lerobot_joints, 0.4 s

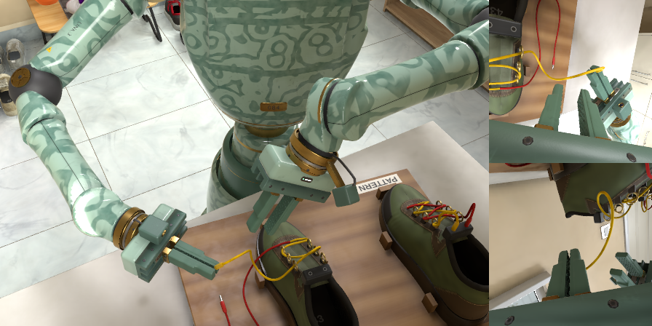R joints 60 47 -67 86 -21 30 69, 607 -130 170, 49 87 -4, -87 49 -1, 2. L joints 108 16 -97 85 -102 64 -114, 567 -49 225, 27 -46 -84, 17 -84 52, 21. Torso joints 320. Base. Camera 1004 -91 862, -66 2 -75, 3 100 1
{"right_j1.pos": 59.9, "right_j2.pos": 47.5, "right_j3.pos": -66.8, "right_j4.pos": 86.3, "right_j5.pos": -21.0, "right_j6.pos": 30.1, "right_j7.pos": 68.9, "right_grip.pos": 2, "left_j1.pos": 108.2, "left_j2.pos": 16.4, "left_j3.pos": -97.2, "left_j4.pos": 84.6, "left_j5.pos": -102.2, "left_j6.pos": 63.9, "left_j7.pos": -114.1, "left_grip.pos": 19, "t1.pos": 319.9, "forward.pos": 0.0, "left.pos": 0.0, "turn_left.pos": 0.0}

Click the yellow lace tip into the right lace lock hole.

{"right_j1.pos": 63.3, "right_j2.pos": 48.3, "right_j3.pos": -74.5, "right_j4.pos": 87.6, "right_j5.pos": -16.8, "right_j6.pos": 43.2, "right_j7.pos": 83.9, "right_grip.pos": 0, "left_j1.pos": 104.5, "left_j2.pos": 14.0, "left_j3.pos": -94.7, "left_j4.pos": 78.3, "left_j5.pos": -94.3, "left_j6.pos": 63.7, "left_j7.pos": -140.9, "left_grip.pos": 19, "t1.pos": 319.8, "forward.pos": 0.0, "left.pos": 0.0, "turn_left.pos": 0.0}
